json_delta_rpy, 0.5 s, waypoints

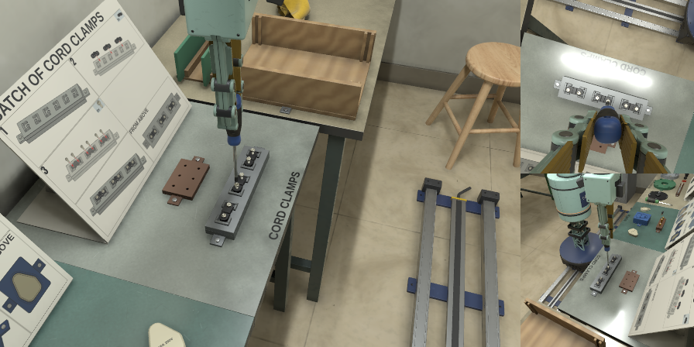R 632 -574 223, 0 -1 -100, -14 99 -1, 32. Camera 394 28 726, 21 -67 -71, -96 -29 0

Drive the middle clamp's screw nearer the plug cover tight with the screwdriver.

{"arm": {"position": {"x": -1.9, "y": 3.3, "z": 0.3}, "rotation": {"roll": 0.3, "pitch": -0.1, "yaw": 46.7}, "grip": 0.00}}
